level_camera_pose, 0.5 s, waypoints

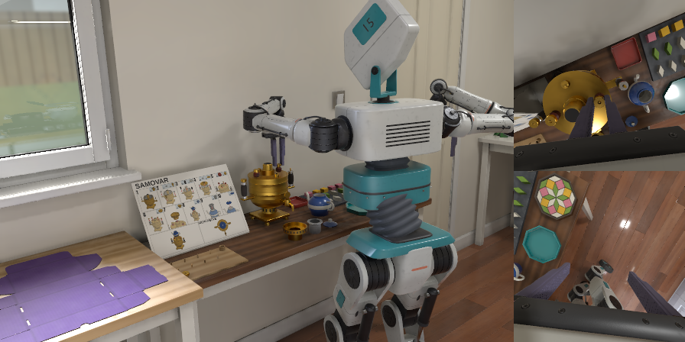R 701 432 1866, 0 100 0, 80 0 -61, 128. L 74 487 1999, 0 100 0, 92 0 38, 23. Base. Camera 730, -1 25 97, 100 4 0
R675608716500600500580500439128 L519622750500600500592500538023 B500500500

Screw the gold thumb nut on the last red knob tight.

L519622750500600500600500504000
